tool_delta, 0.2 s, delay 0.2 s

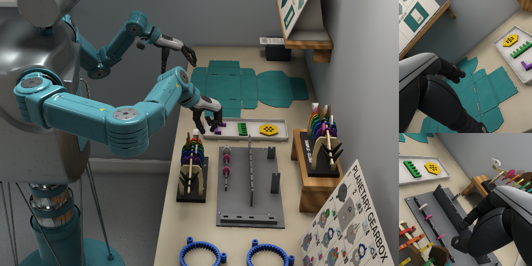R 22 826 1304, 0 100 7, 94 -3 35, 6, tips 15 32 124, 16 62 125, 6 44 73. L -79 826 1733, 20 98 2, -97 20 -11, 96, tips 15 12 123, 21 -106 124, 4 -106 125. Base. Camera 1013, 0 54 84, 100 0 0

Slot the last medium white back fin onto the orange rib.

R535542534500503446499t500500500i500500500m500499501 L500500500
